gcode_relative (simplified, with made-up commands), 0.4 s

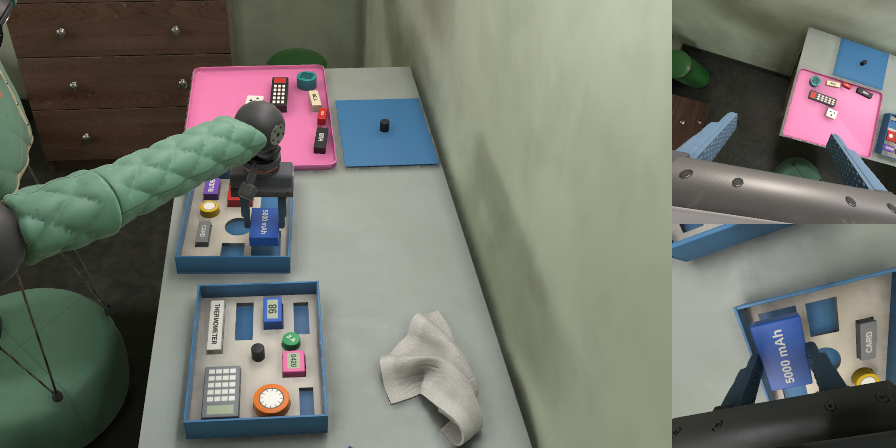R 688 -382 76, 0 0 -100, -99 12 0, 53. L 584 385 478, 43 0 -90, 0 -100 0, 110. Base. Camera 659 -1447 966, 12 75 -65, 99 -14 2

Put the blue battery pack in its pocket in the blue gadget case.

T1 G91 G1 X0.1 Y0.3 Z-21.7 A0.0 B0.0 C0.0 S43.4
